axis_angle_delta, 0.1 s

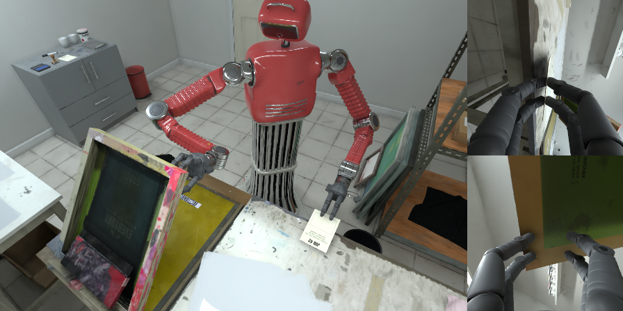R 526 -524 363, 64 -64 41, 30 -29 -91, 50, tips 18 -23 146, 18 43 149, -18 42 149, -18 -24 146. L 582 18 36, 66 -69 -30, 21 -21 95, 0, tips 18 8 145, 18 -3 146, -18 -6 146, -18 6 146. Camera 1097 -434 946, -72 12 -68, 21 98 -5

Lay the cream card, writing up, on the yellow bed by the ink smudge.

right position: -1.0 1.0 -1.3; rotation: 0.68 0.74 0.00 9.5; gripper: 2.8; thumb: 0.0 1.3 -0.4; index: 0.0 -1.6 -0.3; middle: 0.0 -1.7 -0.4; ring: 0.0 2.0 -0.6
left position: -0.9 -1.5 1.4; rotation: -0.53 -0.28 -0.80 2.5; thumb: 0.0 -1.5 -0.8; index: 0.0 2.4 -1.5; middle: 0.0 2.5 -1.5; ring: 0.0 -2.7 -1.6
